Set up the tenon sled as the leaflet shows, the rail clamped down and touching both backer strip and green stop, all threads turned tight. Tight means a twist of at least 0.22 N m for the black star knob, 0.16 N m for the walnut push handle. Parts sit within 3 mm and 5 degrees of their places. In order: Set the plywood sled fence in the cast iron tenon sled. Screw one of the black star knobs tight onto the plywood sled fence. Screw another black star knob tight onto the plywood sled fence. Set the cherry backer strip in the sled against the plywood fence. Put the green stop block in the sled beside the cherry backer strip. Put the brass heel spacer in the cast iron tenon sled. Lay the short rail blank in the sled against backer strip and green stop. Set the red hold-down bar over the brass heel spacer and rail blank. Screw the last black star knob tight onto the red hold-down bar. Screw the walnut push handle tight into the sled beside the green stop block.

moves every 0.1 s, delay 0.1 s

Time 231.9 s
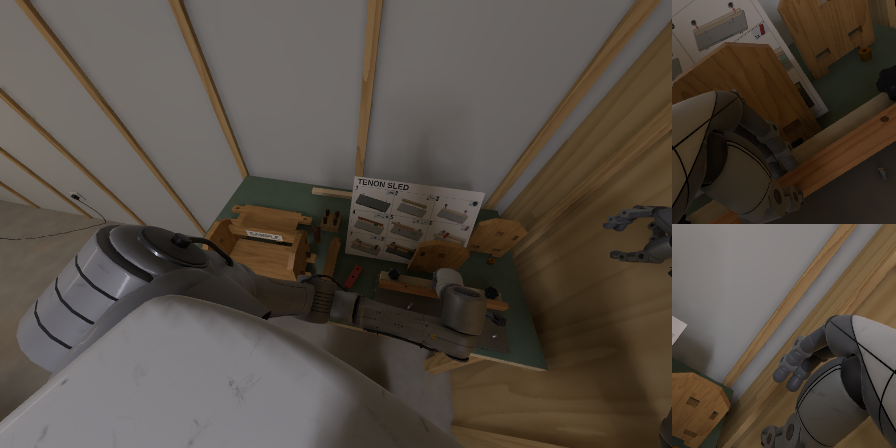C551 R639595316513591539528459587043t514521634i526581635m507581635r489543571e612622215 L578670318510599505476507403012t516465634i525437635m507437635r489438632e480636300 E533551

Lt500493498
L499499500t500492498
Lt500492498r500501500
Lt500492498
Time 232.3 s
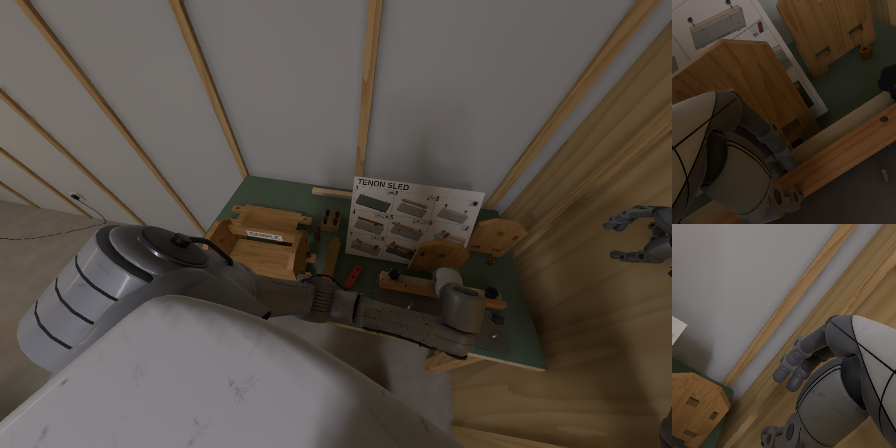C551 R639595316513591539528459587043t514521634i526581635m507581635r489543571e612622215 L578671318510599505476507403012t516465634i525437635m507437635r489438631e479636300 E533551

L498499501500501500500t500493498
L499500502t500493498r500502499
L499501503501501501500t500493498
L499501502t500493498
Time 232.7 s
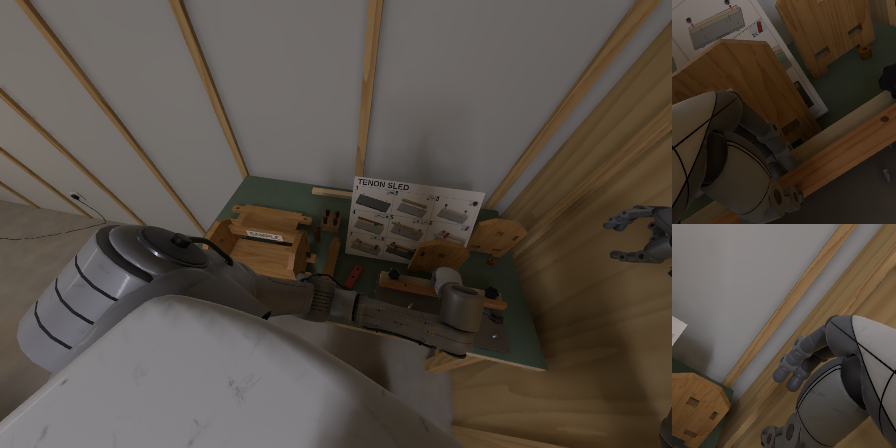C551 R639595316513591539528459587043t514521634i526581635m507581635r489543571e612622215 L579672319510599505475507404012t516466634i525437635m507437635r489438632e479636301 E533551

L499501502t500492498
Lt500492498
Lt500493498r500501500
Lt500493498
Lt500493498
